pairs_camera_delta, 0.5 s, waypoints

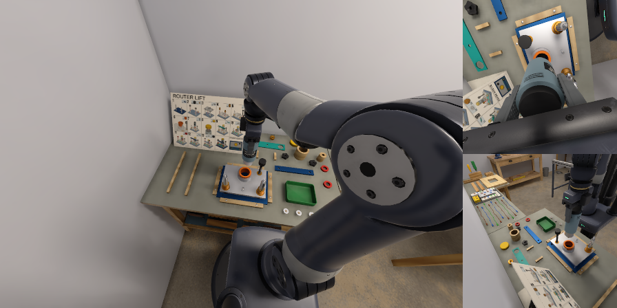R 74 -37 582, 0 61 79, -14 78 -61, 58. Base. Head 9 52. Camera 707, 0 -62 -79

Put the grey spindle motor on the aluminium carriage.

position x=-9 y=+29 z=+31 rotation rx=-0.2 ry=-0.1 rz=+0.1 grip=-10 | base forward=+0 left=+0 turn_left=+0.0 | head pan=-0.1 tilt=-0.1
